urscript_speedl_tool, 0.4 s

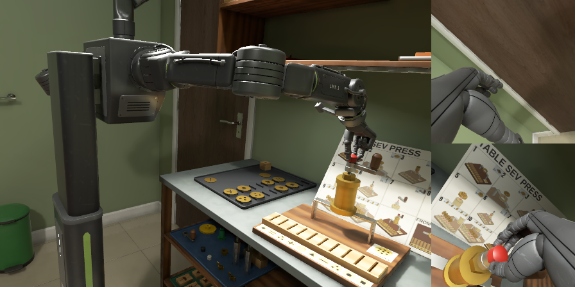R 401 210 785, -2 100 -2, 86 3 51, 18, tips 11 22 104, 21 53 106, 5 54 105, -8 33 49, -18 34 44. L -462 63 1565, 16 94 30, -44 34 -83, 81, tips 13 10 103, 18 -89 104, 3 -90 105, -11 -90 102, -24 -88 86. Base. Camera 1304, 1 24 97, 100 -6 0

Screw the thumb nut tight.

speedl(in_tool([-0.002, 0.001, -0.001, -0.01, 0.01, 1.38]), a=5) # right
rq_move(244) # right
set_thumb([0.000, 0.000, 0.000]) # right
set_index([0.000, 0.000, 0.000]) # right
set_middle([0.000, 0.000, 0.000]) # right
set_ring([0.000, 0.001, -0.002]) # right
set_little([-0.001, 0.002, -0.002]) # right
speedl(in_tool([0.001, 0.000, 0.000, 0.00, 0.00, 0.00]), a=5) # left
rq_move(0) # left
set_thumb([0.000, 0.000, 0.000]) # left
set_index([0.000, 0.000, 0.000]) # left
set_middle([0.000, 0.000, 0.000]) # left
set_ring([0.000, 0.000, 0.000]) # left
set_little([0.000, 0.000, 0.000]) # left
set_base([0.000, 0.000, 0.000])
